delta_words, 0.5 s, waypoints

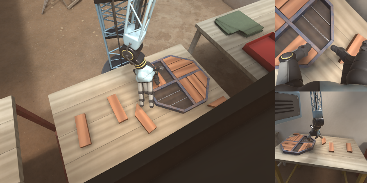R 103 695 407, 45 87 -21, -36 -3 -93, 64, tips 0 -45 175, 30 125 157, 0 42 178, -30 122 160. Base. Camera 1586, 1 88 48, 100 -1 0

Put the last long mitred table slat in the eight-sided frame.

R left 65 down 10 near 154 tipnear 6 cw 30 tipright 8 open 1t500500500i500499500m500500500r500504496 B500500500
